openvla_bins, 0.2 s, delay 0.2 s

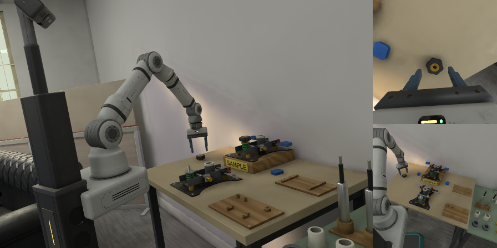R 72 142 1590, 14 98 13, -99 13 6, 68. Base. Camera 417, -14 -98 -13

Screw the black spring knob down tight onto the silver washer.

128 130 128 128 128 128 157 128 128 128
